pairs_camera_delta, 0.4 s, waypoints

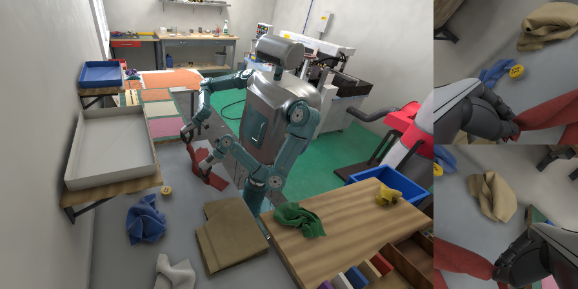R -184 -17 1281, -7 80 60, -97 8 -22, 0, tips 15 35 125, 21 49 125, 6 50 127. L -59 163 1055, -7 80 59, 84 -28 47, 0, tips 16 -38 125, 21 -53 126, 6 -51 126. Base. Camera 860, 7 -80 -59

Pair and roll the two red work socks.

R: position x=-8 y=+18 z=+9 rotation rx=-0.1 ry=-0.1 rz=+0.0 thumb thumb_x=+5 thumb_y=+37 thumb_z=-18 index index_x=-3 index_y=-22 index_z=-11 middle middle_x=-1 middle_y=-14 middle_z=-8 | L: position x=-8 y=+18 z=+9 rotation rx=+0.0 ry=-0.1 rz=+0.1 grip=+1 thumb thumb_x=+4 thumb_y=-37 thumb_z=-18 index index_x=-3 index_y=+23 index_z=-11 middle middle_x=-1 middle_y=+12 middle_z=-6 | base forward=+0 left=+0 turn_left=+0.0
